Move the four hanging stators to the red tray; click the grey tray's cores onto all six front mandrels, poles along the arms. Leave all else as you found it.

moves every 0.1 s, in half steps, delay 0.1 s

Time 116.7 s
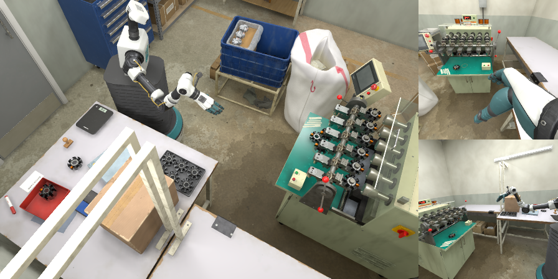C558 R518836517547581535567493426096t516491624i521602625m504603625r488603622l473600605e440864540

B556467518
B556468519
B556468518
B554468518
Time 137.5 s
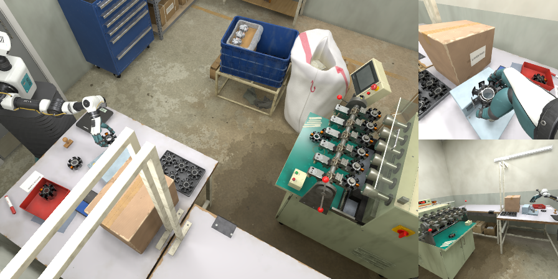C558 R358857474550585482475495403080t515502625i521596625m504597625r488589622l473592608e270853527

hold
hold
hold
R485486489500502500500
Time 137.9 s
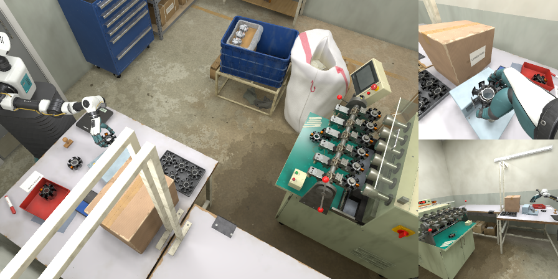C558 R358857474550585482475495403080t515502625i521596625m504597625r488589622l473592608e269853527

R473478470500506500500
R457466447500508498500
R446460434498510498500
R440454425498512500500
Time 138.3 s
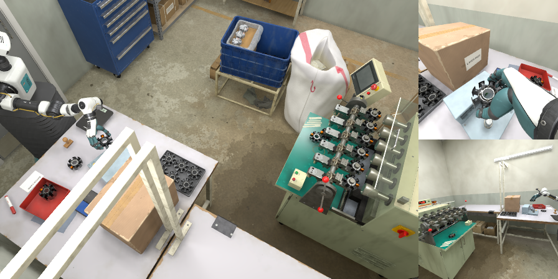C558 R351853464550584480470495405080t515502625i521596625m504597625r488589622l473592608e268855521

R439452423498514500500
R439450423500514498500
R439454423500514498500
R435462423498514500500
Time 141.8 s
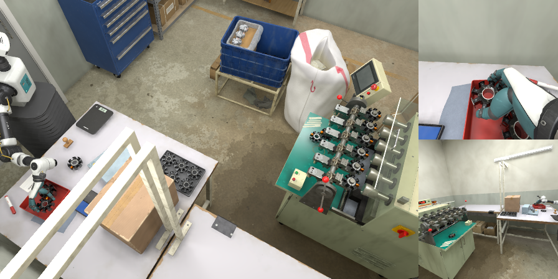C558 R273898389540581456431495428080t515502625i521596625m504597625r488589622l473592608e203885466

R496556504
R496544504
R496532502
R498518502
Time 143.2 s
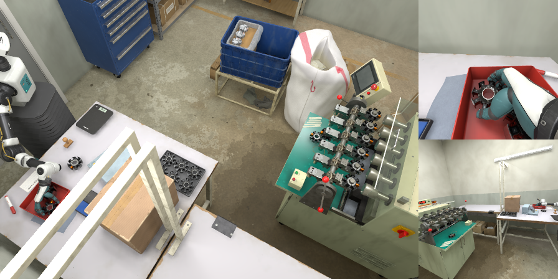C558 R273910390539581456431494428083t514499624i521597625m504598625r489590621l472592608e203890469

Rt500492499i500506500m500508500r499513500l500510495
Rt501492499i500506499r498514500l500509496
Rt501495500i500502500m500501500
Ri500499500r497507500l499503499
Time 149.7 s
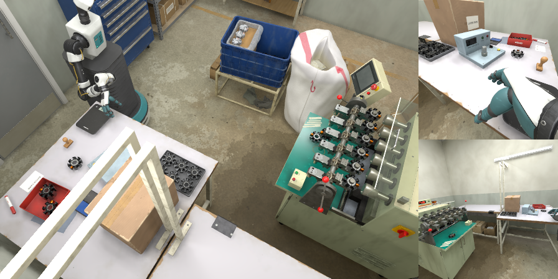C558 R348893557554581476468493406096t515491624i521602625m504603625r487603621l472601604e282914617

B530561478
B529557479
B527554480
B525551482
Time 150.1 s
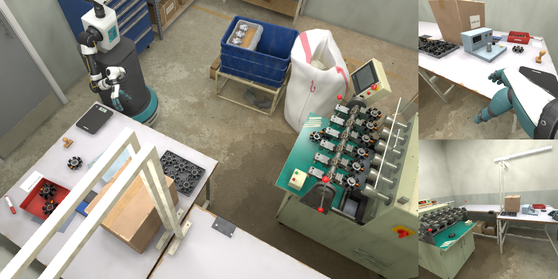C558 R362893570552581473462493408096t515491624i521602625m504603625r487603621l472601604e298914633

B523548483
B521543485
B520540486
B518535487
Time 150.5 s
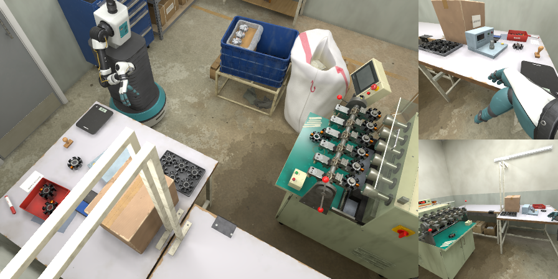C558 R373893579551581470457493410096t515491624i521602625m504603625r487603621l472601604e312914645

B515531489
B512526491
B510521493
B508516494
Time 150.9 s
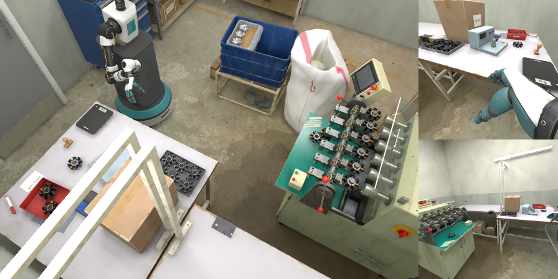C558 R380893585550581469455493411096t515491624i521602625m504603625r487603621l472601604e320914652

B506512495
B503507497
B502502500
B503497503
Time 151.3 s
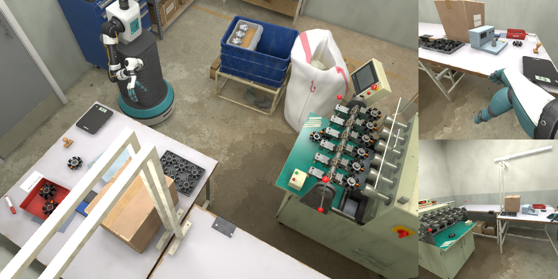C558 R383894586549581468454493412096t515491624i521602625m504603625r487603621l472601604e323914654

B506494505
B510492507
B514490510
B518487513
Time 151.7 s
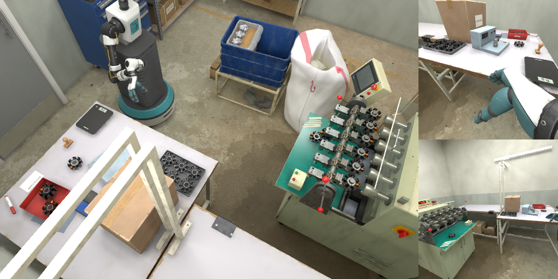C558 R385893583550581469455494411096t515491624i521602625m504603625r487603621l472601604e326914649

B522484516
B526481518
B530479521
B532477523
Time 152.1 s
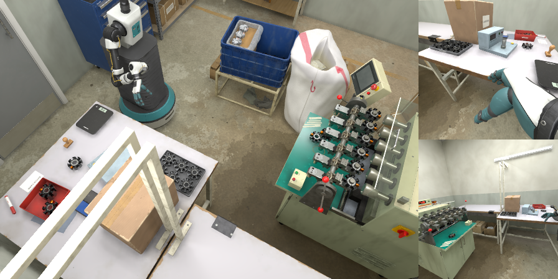C558 R397893575552581471459493409096t515491624i521602625m504603625r487603621l472601604e335914636

B535475526
B539472528
B541471530
B544468532
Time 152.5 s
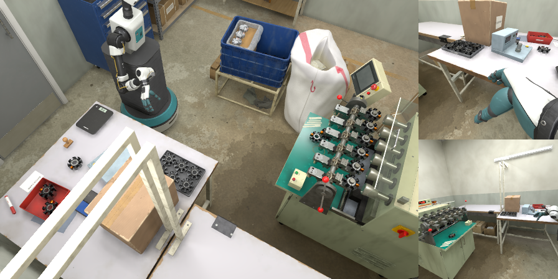C558 R415893562554581475466493406096t515491624i521602625m504603625r487603621l472601604e349914618

B547467533
B549465535
B551465536
B553463538
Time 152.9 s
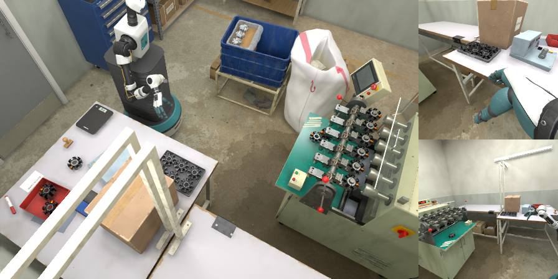C558 R440893547556581481476493403096t515491624i521602625m504603625r487603621l472601604e370915596

B555462539
B557460541
B558459542
B559459542
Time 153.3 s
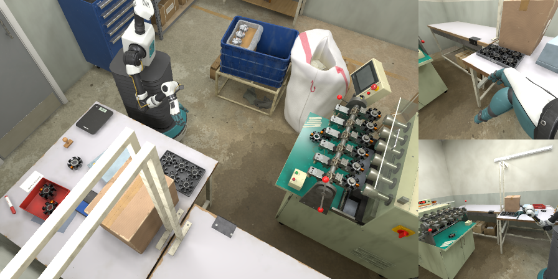C558 R470893534558581487487493401096t515491624i521602625m504603625r487603621l472601604e395915574

B560459543
B560459542
B560458543
B559458542
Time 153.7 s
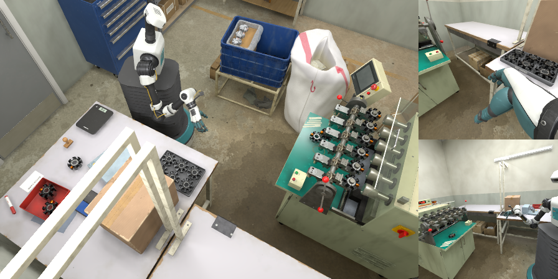C558 R505893523559581494499493400096t515491624i521602625m504603625r487603621l472601604e426915554

B559459542
B559459542
B559460542
B557461541
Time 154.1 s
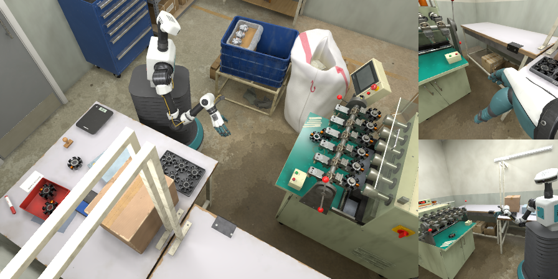C558 R541894516559581501511494401096t515491624i521602625m504603625r487603621l472601604e458915538

B556461540
B554462539
B552463537
B550465536
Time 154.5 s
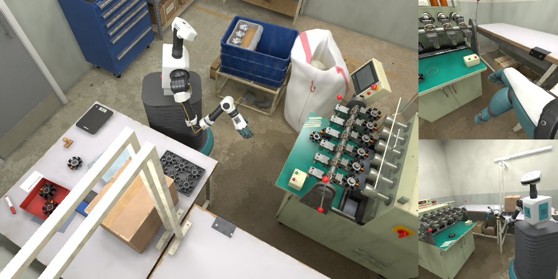C558 R574894514558581508523494403096t515491624i521602625m504603625r487603621l472601604e489915526

B547467534
B544469532
B542470530
B540471528
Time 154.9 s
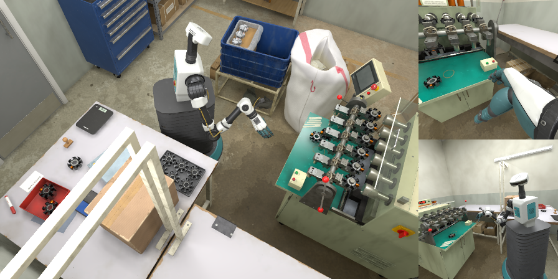C558 R603893516557581514532493405096t515491624i521602625m504603625r487603621l472601604e516915520

B537474526
B533476524
B530478522
B526481519
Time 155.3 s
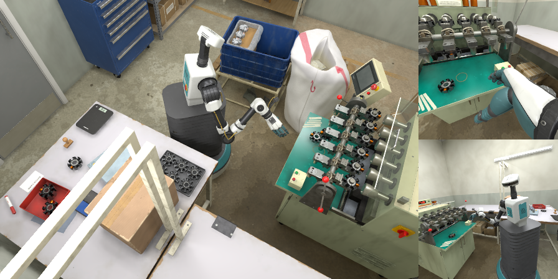C558 R625894519556581518539494408096t515491624i521602625m504603625r487603621l472601604e537915516

B523483517
B519486514
B516488511
B512492508
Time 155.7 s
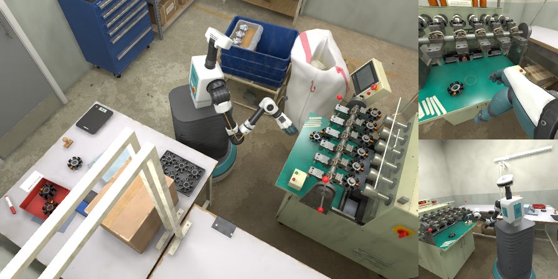C558 R638893521555581521543494410096t515491624i521602625m504603625r487603621l472601604e549915514

B508494506
hold
hold
hold
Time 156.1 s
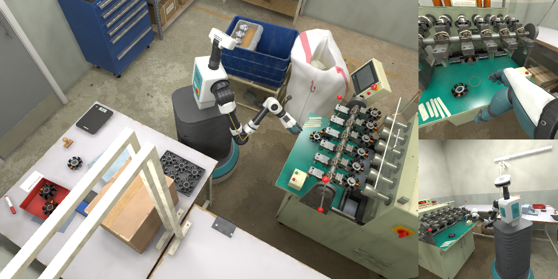C558 R642894522555581521544494411096t515491624i521602625m504603625r487603621l472601604e552915514

hold
hold
hold
hold
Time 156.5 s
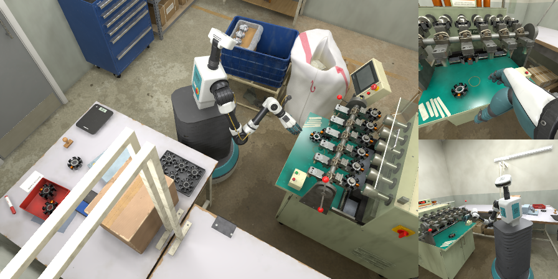C558 R642894522555581521544494411096t515491624i521602625m504603625r487603621l472601604e552915514

hold
R500496500
R512500495500506500500t500497499i500503500m500503500r501503500l500503498
R529506486500512500500
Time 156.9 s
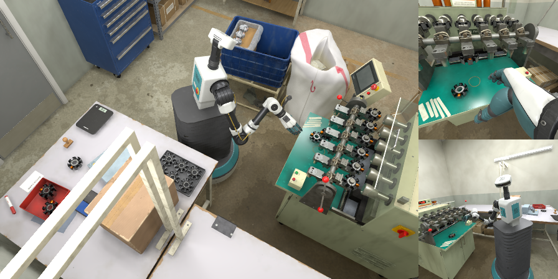C558 R643894521555581521543493410096t515491624i521603625m504603625r487604621l472601604e553914514

R550512474500520500500m500502500
R569516462500526498500
R579520455498532498500
R581520455498532500500
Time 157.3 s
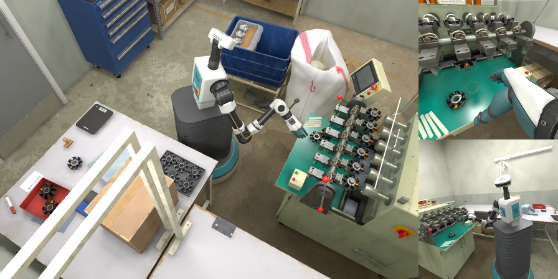C558 R656898514558581511528493404096t515488623i521605624m504605625r488606621l473600604e560912517

R579514461500528500500
R577506465500522498500
R574500472500514498500
R572496476500508498500
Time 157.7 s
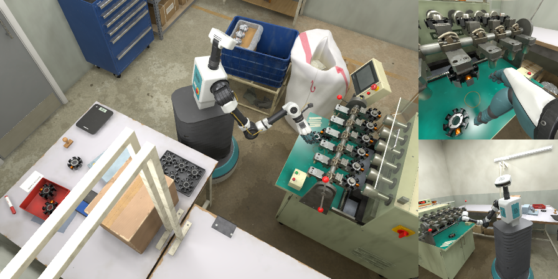C558 R672900506559581502513493401096t515488623i521605624m504605625r488606621l473600604e572906522

R569494480500506500500
R563490483
R549484490500498498500
R532478495498490498500
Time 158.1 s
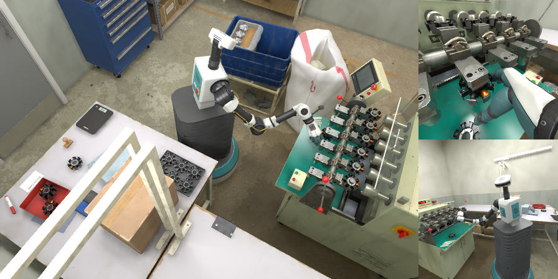C558 R685899503559581501511493401096t515488623i521605624m504605625r488606621l473600604e581899525

R520472500500486498500
R516468501500484500500
R514468503500484500500
R512472503500486500500
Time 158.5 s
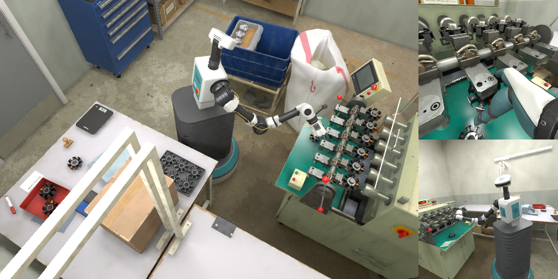C558 R689894503558581507521493402096t515488623i521605624m504605625r488606621l473601604e584895523

R506480501500492498500
hold
hold
hold
hold
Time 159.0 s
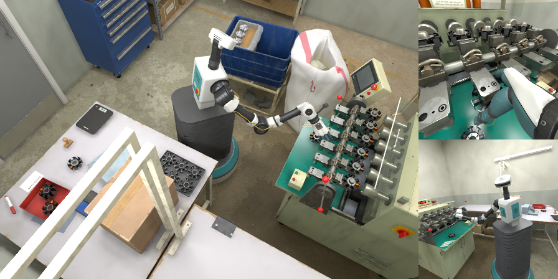C558 R690892503559581509524493403096t515488623i521605624m504605625r488606621l473602604e584895523

hold
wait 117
Rt500516501i500485501m500488500r500487500l500490505
hold
Rt500513501i500487500m500489500r500487500l500490504
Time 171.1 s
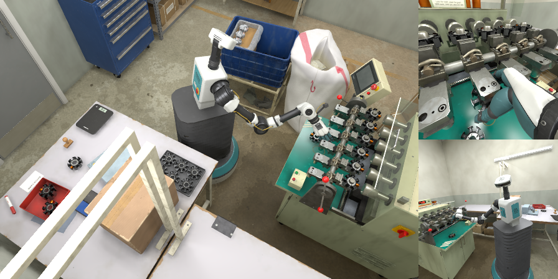C558 R690893503559581509524493403084t515497624i521595625m504596625r488596621l472595607e584895523

Rt500510502i500497501m499500500r500497500l500499500
Rt501533500i500485502m500494500
Rt503555492i500473501m500488500
Rt504561487i500467499m501484499l500501500
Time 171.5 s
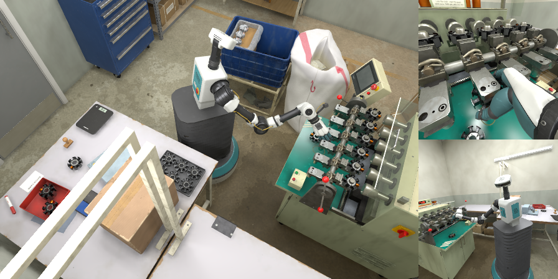C558 R690893503559581509524493403081t515500625i520595626m504596625r488593621l472594607e584895523

Rt504560486i500466498m501483499r500499500l500499501
R498500498
R498506498m500482499
R500514498i499465498
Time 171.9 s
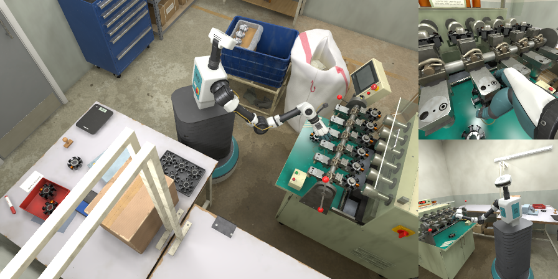C558 R690893504559580509524494403080t516502625i521596625m504597625r488592621l472593608e584895523

R500522498
R500534498
R500542498
R498534498
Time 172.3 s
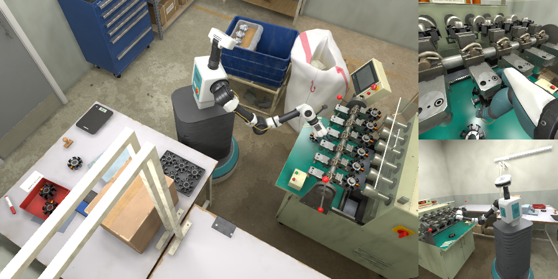C558 R690898504558581509524493403080t515502625i520596625m503597625r488592621l472593608e583897523

R496534498
R486524501t503558486i500465498
R467506509
R447494514
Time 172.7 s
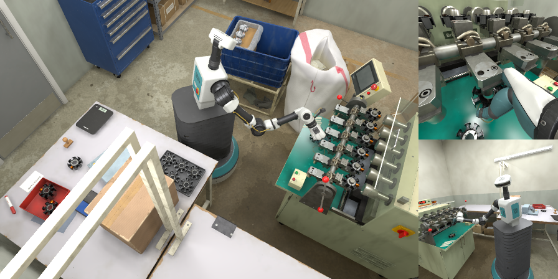C558 R687904503558581509524493403080t514502625i521596625m504597625r488592621l472593608e579900522

R431492516i499464498m501480498r500491500
R423492518
R415492519r500495500
R420480523r499503500
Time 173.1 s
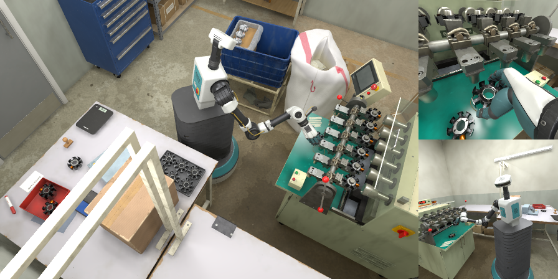C558 R673904507559580509524493403080t514502625i520596625m504597625r488590621l472593608e569907517

R426466528500500502500
R455442534r500498500
R491422539r500491500
R521406540500502502500
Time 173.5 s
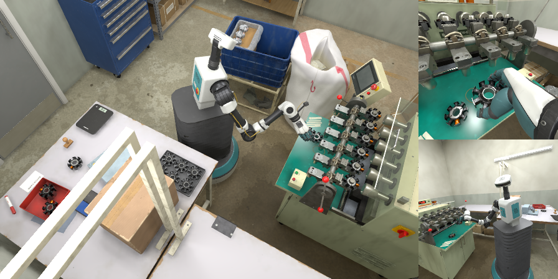C558 R664894513558581509524493403080t514502625i521596625m504597625r488591621l472593608e568908521

R534404543i500463498r500498500
R538404545498502502500r500502500
R542408551
R545418556500502502500m501480499r500495500
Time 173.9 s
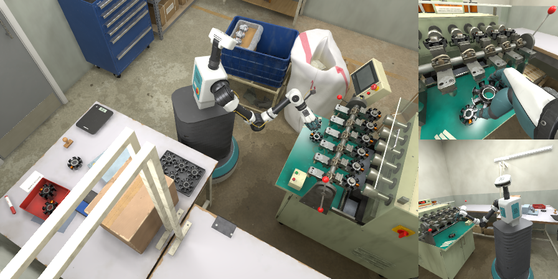C558 R672877521557582507522493403080t514502625i521596625m504598625r488592621l472593608e584898537

R551430562500502502500t505557486r500491500
R558440567500502502500r500493500
R562452573500502502500r499499500
R565458577500502502500
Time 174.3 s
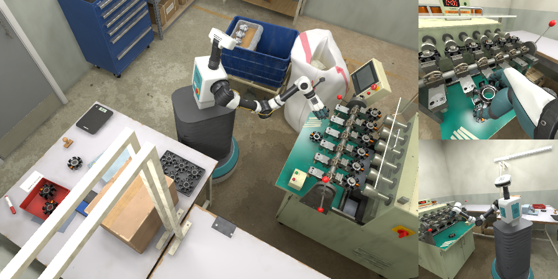C558 R683866534555583507521494402080t514502625i522596625m504597625r488590621l472593608e593883552

R565464579500504502500
R565466577500504502500t506557486r500495500
R562470573500502502500
R554472564500502502500
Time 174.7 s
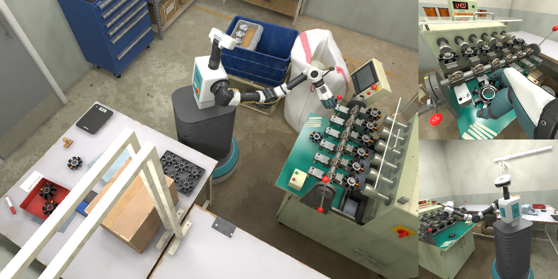C558 R697860550553584505519494402080t515502625i522596625m504597625r488591621l472593608e599864563

R538478549i498463498r499499500
R520484528
R507492511
Rr500497500
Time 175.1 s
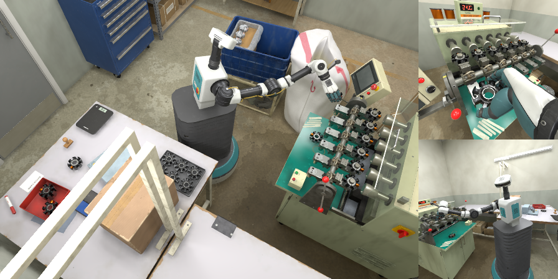C558 R703857556553585505518494402080t515502625i520596625m504597625r488591621l472593608e601852566

hold
hold
Rr500499500
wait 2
R494494499r500497500
hold
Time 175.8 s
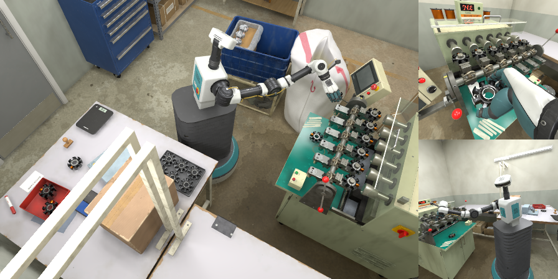C558 R703858556553585505518494402080t515502625i520596625m504597625r488591621l472593608e601853566

hold
Rr499499500
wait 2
Rr500498500 B499502500
B496504500
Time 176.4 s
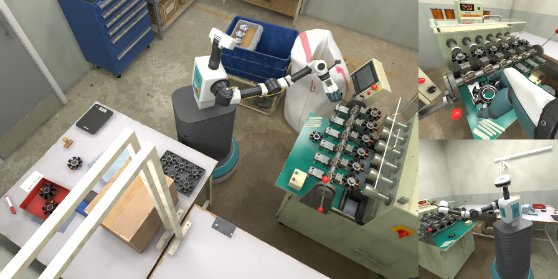C558 R703858556553585505518494402080t515502625i520596625m504597625r487591621l472593608e600853566

B493507500
B490511501
B488514501
B485517501
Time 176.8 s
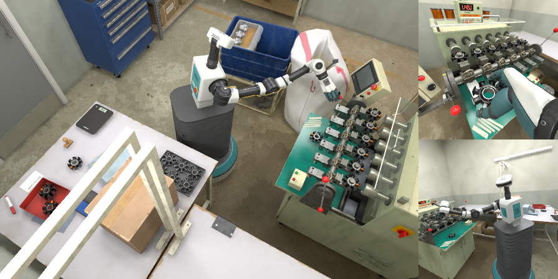C558 R698858559553585505518494402080t515502625i520596625m504597625r488591621l472593608e595853569

B483520500
B480523501
B477526501
Rt504556486 B474528501
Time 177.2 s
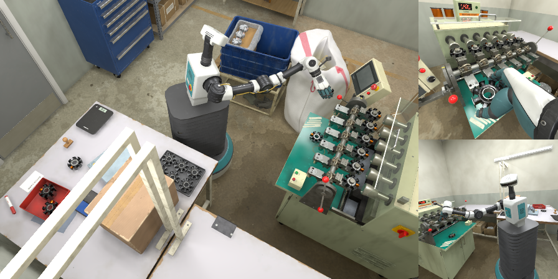C558 R688858566553585505519494402080t515502625i520596625m504597625r488591621l472593608e585853576

B472532501
B470535501
B468537502
B465539502
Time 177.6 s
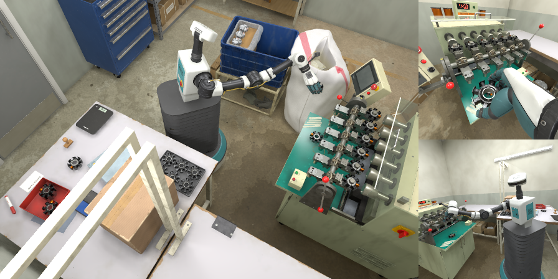C558 R672858576553585505519494402080t515502625i520596625m504597625r488591621l472593608e569853585

B464541502
B462543501
B460544502
B458547502
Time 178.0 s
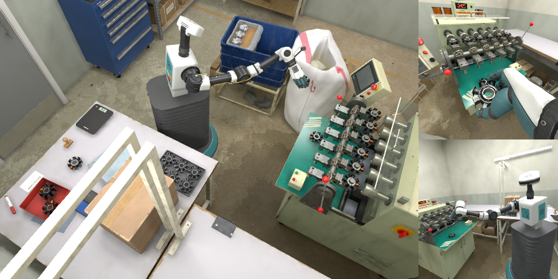C558 R651858588553585506519494402080t515502625i520596625m504597625r488591621l472593608e548853597

B457548502
B455551502
B455551502
B454553502
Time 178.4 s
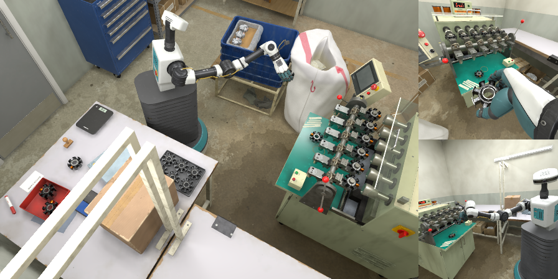C558 R627857603553585506520494402080t515502625i520596625m504597625r488591621l472593608e525853611

B453554502
B452554502
B451555502
B451556502
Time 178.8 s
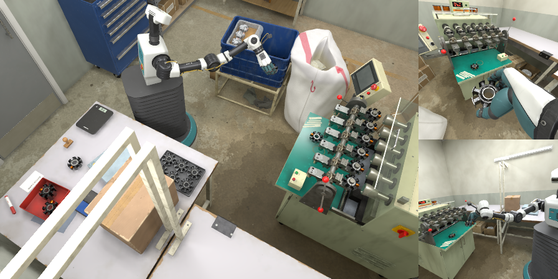C558 R601858619553585506521494402080t515502625i520596625m504597625r488591621l472593608e499853626

B450556502
B451555502
Rt503556487 B451555503
B452555503
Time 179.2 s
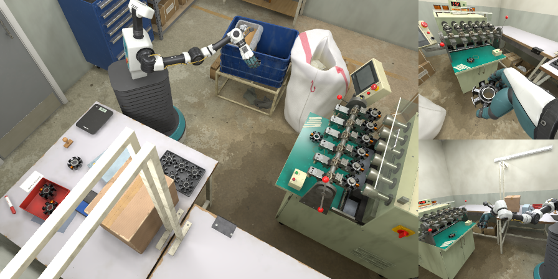C558 R574858635553585507521494402080t515502625i520596625m504597625r488591621l472593608e471853642

R496494502 B452554502
B452555502
B453553502
B454551502
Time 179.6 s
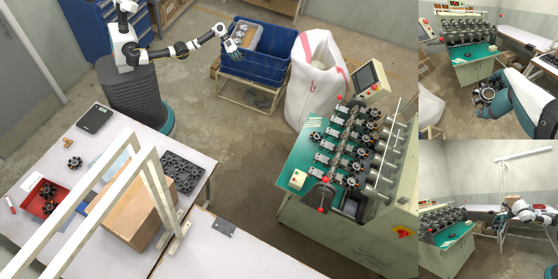C558 R547857651553584507522494403080t514502625i520596625m504597625r488591621l472593608e445853657

B455550502
B456550502
B458548502
B460546502
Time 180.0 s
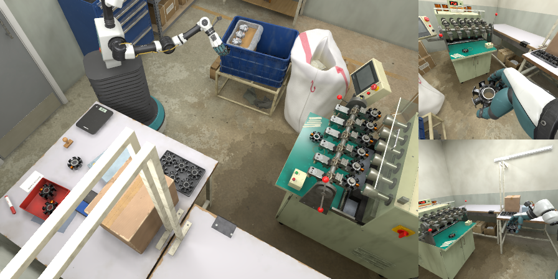C558 R523857665553585507522494403080t514502625i520596625m504597625r488591621l472593608e421853670

B461545502
B463542502
B464540501
B466538501
